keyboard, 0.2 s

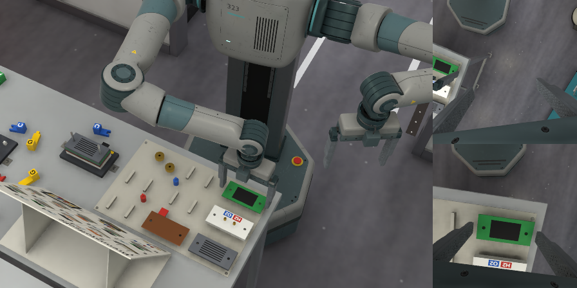R 110 1391 830, 0 100 0, 88 0 -47, 128. L 366 1188 802, 0 100 0, 100 0 8, 128. Base. Camera 2279, 2 81 58, 100 -2 0

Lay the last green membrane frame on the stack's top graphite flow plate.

R> f5 w1
